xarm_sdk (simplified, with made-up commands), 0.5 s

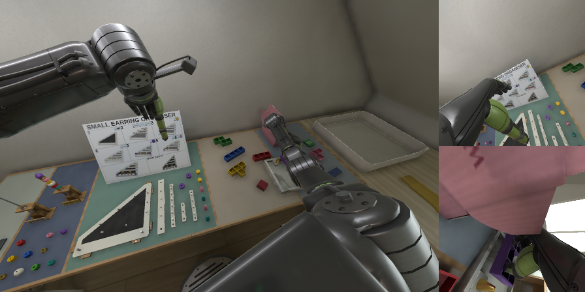R 352 -618 830, -53 12 -84, -26 -97 2, 20, tips 15 23 124, 15 70 125, 6 45 63, -10 43 56, -22 42 51. L 476 -53 1159, 0 0 -100, -100 0 0, 96, tips 15 12 123, 21 -106 124, 4 -106 125, -13 -107 122, -28 -104 102. Base. Camera 94 -42 1421, 61 -33 -72, -48 -88 0
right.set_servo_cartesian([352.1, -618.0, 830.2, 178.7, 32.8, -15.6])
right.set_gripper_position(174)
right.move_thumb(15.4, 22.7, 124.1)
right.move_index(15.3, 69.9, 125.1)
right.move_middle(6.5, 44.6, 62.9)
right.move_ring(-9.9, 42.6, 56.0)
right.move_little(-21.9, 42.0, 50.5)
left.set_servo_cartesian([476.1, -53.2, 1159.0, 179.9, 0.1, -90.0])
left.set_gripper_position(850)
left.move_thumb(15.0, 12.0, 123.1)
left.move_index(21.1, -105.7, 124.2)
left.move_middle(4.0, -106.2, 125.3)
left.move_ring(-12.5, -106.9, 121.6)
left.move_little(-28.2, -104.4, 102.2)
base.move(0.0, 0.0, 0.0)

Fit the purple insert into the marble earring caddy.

right.set_servo_cartesian([352.3, -617.1, 825.0, 179.0, 33.7, -15.5])
right.set_gripper_position(37)
right.move_thumb(16.2, 33.4, 122.0)
right.move_index(16.8, 60.4, 123.3)
right.move_middle(6.5, 44.7, 62.8)
right.move_ring(-10.1, 42.8, 55.9)
right.move_little(-21.5, 42.0, 50.4)
left.set_servo_cartesian([476.6, -53.1, 1158.9, 179.8, 0.1, -90.0])
base.move(0.1, 0.1, 0.0)
